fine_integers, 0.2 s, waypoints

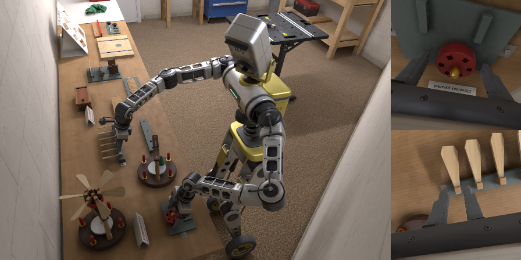R 627 -89 97, 24 1 -97, 2 -100 0, 26. L 465 304 33, 34 -1 -94, 2 100 0, 85. Base. Camera 636 944 1101, -26 -70 -67, -95 31 5
62707,-8949,9652,-31119,-338,-3738,2558,46483,30403,3272,263,27907,-66,8544,0,0,0

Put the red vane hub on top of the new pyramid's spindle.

62707,-8926,9664,-31117,-336,-3736,2558,46620,30438,2872,260,27908,-58,8544,-2,3,3
